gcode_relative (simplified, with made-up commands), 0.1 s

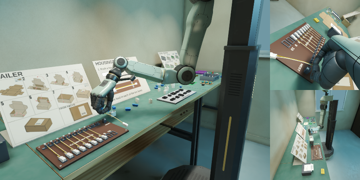R 375 413 832, 2 11 -99, 3 99 11, 0, tips 21 49 128, 25 63 130, 8 53 83, -13 49 74. Base. Camera -208 944 1157, 57 -78 -26, -81 -59 -2

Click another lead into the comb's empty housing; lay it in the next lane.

G91 G1 X-5.1 Y-7.2 Z-1.0 A-0.7 B0.1 C2.5 S0.0
